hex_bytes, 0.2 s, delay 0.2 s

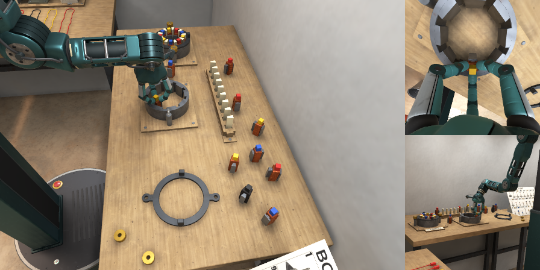R -126 588 618, 4 100 4, 37 3 -93, 16, tips 0 -17 151, 15 9 151, -13 7 151. Base. Camera 665, 4 78 62, 100 -5 0

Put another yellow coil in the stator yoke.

7917F76F5800800800E4780080080080F8027FC7EC808801800800800
